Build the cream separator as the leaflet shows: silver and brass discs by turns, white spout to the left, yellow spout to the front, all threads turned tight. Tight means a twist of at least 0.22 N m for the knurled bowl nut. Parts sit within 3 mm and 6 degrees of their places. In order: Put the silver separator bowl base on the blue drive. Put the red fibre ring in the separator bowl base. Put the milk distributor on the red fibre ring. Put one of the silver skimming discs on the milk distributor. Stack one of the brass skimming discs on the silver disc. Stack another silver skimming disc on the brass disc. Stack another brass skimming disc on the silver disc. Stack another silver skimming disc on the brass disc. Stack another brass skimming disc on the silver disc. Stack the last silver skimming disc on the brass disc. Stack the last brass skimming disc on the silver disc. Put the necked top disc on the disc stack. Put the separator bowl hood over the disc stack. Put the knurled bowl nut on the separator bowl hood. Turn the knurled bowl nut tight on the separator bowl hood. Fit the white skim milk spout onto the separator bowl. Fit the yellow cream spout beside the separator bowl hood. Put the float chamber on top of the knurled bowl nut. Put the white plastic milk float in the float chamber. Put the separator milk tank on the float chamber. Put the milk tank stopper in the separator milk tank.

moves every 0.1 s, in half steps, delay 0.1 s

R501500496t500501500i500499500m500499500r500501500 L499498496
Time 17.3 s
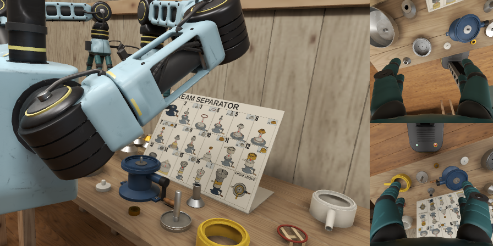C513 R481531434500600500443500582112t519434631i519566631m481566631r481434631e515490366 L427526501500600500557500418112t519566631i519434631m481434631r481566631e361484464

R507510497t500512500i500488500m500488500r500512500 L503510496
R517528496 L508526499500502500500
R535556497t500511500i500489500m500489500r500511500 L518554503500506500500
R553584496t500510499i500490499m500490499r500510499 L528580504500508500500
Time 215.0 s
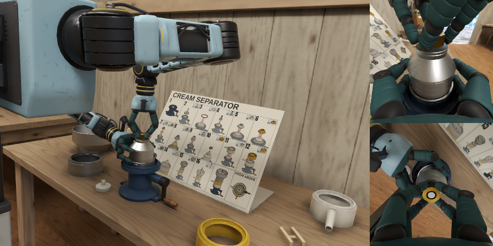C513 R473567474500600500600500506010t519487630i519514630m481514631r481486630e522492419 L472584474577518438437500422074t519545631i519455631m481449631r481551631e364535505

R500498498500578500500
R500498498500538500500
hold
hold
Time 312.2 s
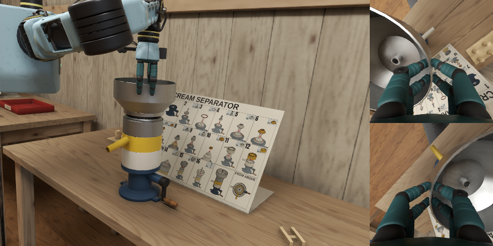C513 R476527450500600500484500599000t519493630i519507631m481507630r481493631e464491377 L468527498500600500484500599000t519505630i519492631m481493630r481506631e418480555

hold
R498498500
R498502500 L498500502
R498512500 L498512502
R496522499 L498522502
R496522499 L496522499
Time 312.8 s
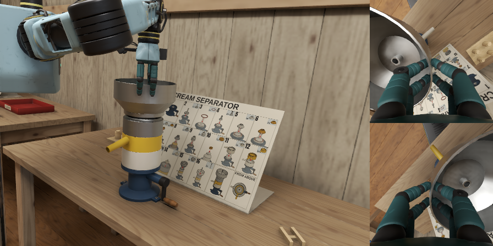C513 R476528450500600500484500599000t519493630i519507631m481507630r481493631e464491377 L469528498500600500484500599000t519505630i519492631m481493630r481506631e418480555

R496516499 L496516501
hold
L496502501
hold
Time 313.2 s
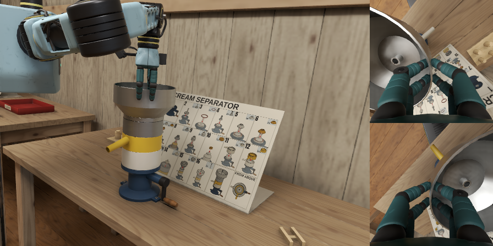C513 R476531450500600500484500599000t519493630i519507631m481507630r481493631e463492377 L469531498500600500484500599000t519505630i519492631m481493630r481506631e418481556

hold
Rt500510495i501482490m501485492r501518490 L496500501500500500500t500492496i499517491m499517491r499482489
Rt500503498i500494497m500495497r500506497 L496498501t500497499i500506498m500506498r500493497
Rt500499500i500501500m500501500r500499500 Lt500501500i500499500m500499500r500501500
Rt500497500i500503500m500503500r500497500 Lt500503500i500497500m500497500r500503500
Rt500495500i500505500m500504500r500495500 Lt500505500i500495500m500495500r500505500
Rt500489500i500511499m500511500r500488499 Lt500516500i500486499m500486499r500516499
Rt500491501m500509501r500490500 Lt500514501i500487500m500487500r500514500
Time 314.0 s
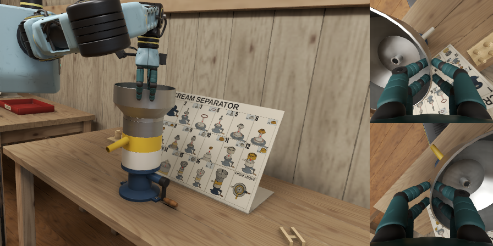C513 R476531450500600500484500599004t519490630i519510631m481510630r481490631e463492376 L468531498500600500484500599003t519508630i519488631m481489631r481509631e418482556

R498500502i500507500r500493500 Li500492500m500491500r500510500
Lm500497500
hold
R496494501 L498496500
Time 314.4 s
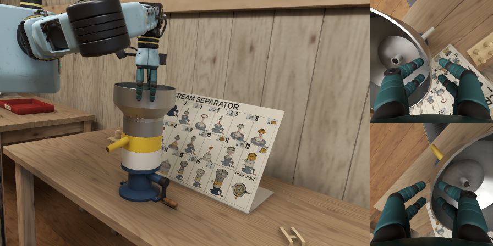C513 R476531450500600500484500599021t519482631i519519631m481518631r481481631e463492377 L468531498500600500484500599028t519521631i519478631m481478631r481521631e418482556

R496476499 L498478500
R500454500 L495456503
R513430494 L490432515
R534420487 L481420534
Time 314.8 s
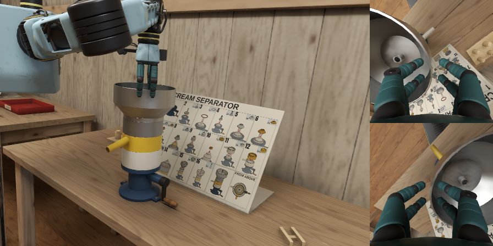C513 R477527450500600500484500599022t519481631i519519631m481519631r481481631e464491377 L468527498500600500484500599028t519522631i519478631m481478631r481522631e418480555

R573442472 L461436571
R611474458 L444464607
R637510447 L430496631
R646532442e503502505 L425518643
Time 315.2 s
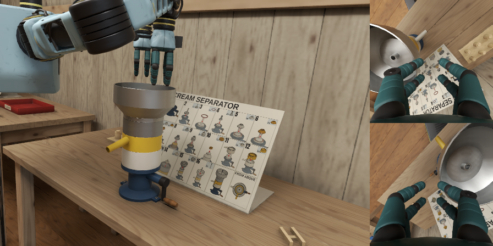C513 R489518445500600501484499599022t519481631i519519631m481519631r481481631e464490378 L463518510501600500484501599028t519522631i519477631m481478631r481522631e413476563

R640542443e509500509 L422532646
R627540446e514502514 L420538644
R601534456e516504516 L424536634
R574526466497500495500 L432534621
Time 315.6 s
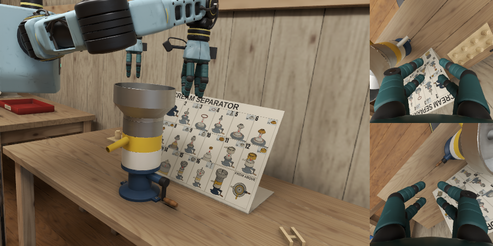C513 R512524437499600501484499599022t519481631i519519631m481519631r481481631e465490379 L451522533501600499484501599028t519522631i519478631m481478631r481522631e397480582

R543516480 L445528597
L459520573
R507502497498500498500 L474512543
L485506522
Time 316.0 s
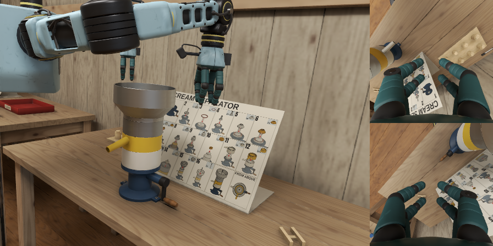C513 R519527434500600500484500599022t519481631i519519631m481519631r481481631e467491381 L443526548501600499484501599028t519522631i519478631m481478631r481522631e382485591

hold
hold
R498500500
hold
hold
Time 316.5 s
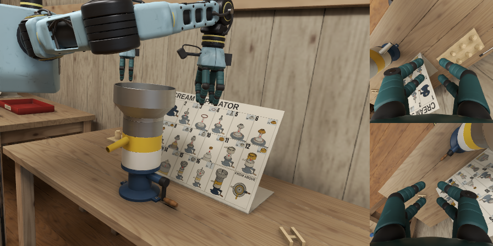C513 R520527433500600500484500599022t519481631i519519631m481519631r481481631e467491381 L442527550500600500484500599028t519522631i519478631m481478631r481522631e379486592

hold
R498498500 L500498500
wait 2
R498498500 L498500500
L496500499
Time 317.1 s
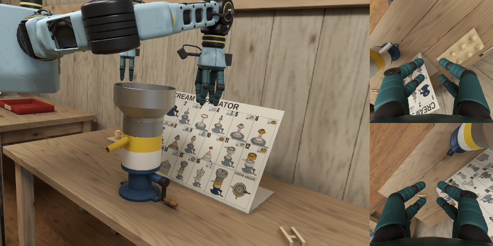C513 R520527433500600500484500599022t519481631i519519631m481519631r481481631e467491381 L442527550500600500484500599028t519522631i519478631m481478631r481522631e380486592

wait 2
B502502495
B507509481
B514518463
B519523450
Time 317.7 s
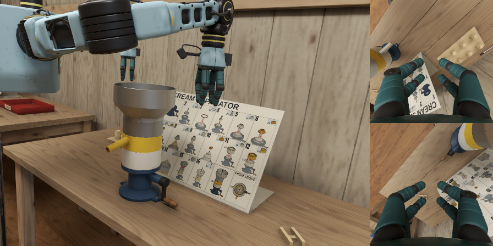C513 R519527431500600500486500599022t519481631i519519631m481519631r481481631e466491381 L444527549500600500486500599028t519522631i519478631m481478631r481522631e383486594

B521524447
B518522454
B512515469
hold
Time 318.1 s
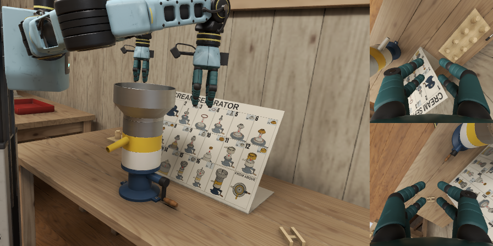C513 R516527424500600499501501600022t519481631i519519631m481519631r481481631e454491380 L459527552500600499501501600028t519522631i519478631m481478631r481522631e404486603

hold
hold
hold
hold
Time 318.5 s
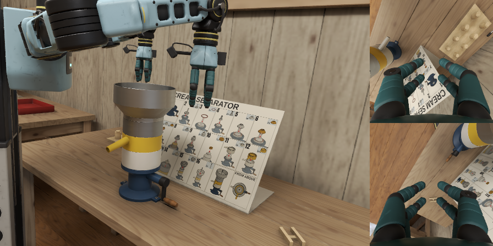C513 R514527421500600500503500600022t519481631i519519631m481519631r481481631e452491380 L460527550500600500503500600028t519522631i519478631m481478631r481522631e407486605

hold
hold
hold
hold
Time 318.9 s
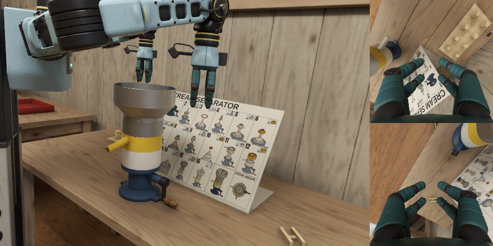C513 R515527422500600500503500600022t519481631i519519631m481519631r481481631e453491380 L460527551500600500503500600028t519522631i519478631m481478631r481522631e407486604

hold
hold
hold
R498504502 L498504502
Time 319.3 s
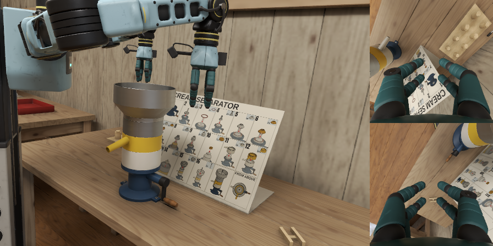C513 R514527422500600500503500600022t519481631i519519631m481519631r481481631e453491380 L460527551500600500503500600028t519522631i519478631m481478631r481522631e407486604

R496514499e502516502 L496514499e502516500
R496530499e502530502 L496532499e500532500
R496548499e502548502 L496548501e500550500
R498562502e502558500 L498564502e500560500
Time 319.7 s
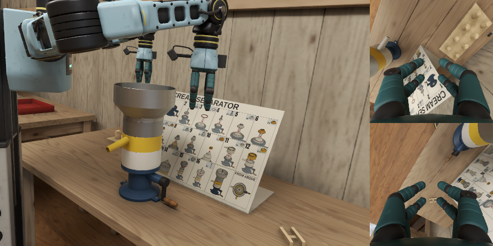C513 R514529422500600500503500600022t519481631i519519631m481519631r481481631e453493380 L460529551500600500503500600028t519522631i519478631m481478631r481522631e407488605

R498564502e502560500 L498566502e502562500
R498556502e502552500 L498558502e502554498
R498552500e502550502 L498552500e502552500
R498546500e502548502 L496548499e500550498
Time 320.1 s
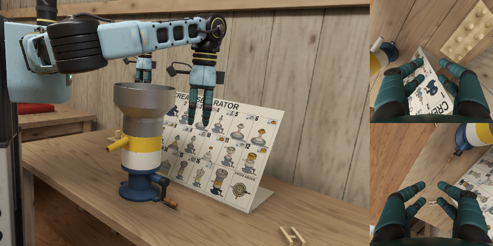C513 R514540422500600500503500600022t519481631i519519631m481519631r481481631e453502380 L460539551500600500503500600028t519522631i519478631m481478631r481522631e407497605

R498550502e502554502 L496550499e502554498
R498552502e504556503 L498554502e500556500
R498552502e502556502 L498554502e502556500
R496550501e502550502 L498550502e502552500
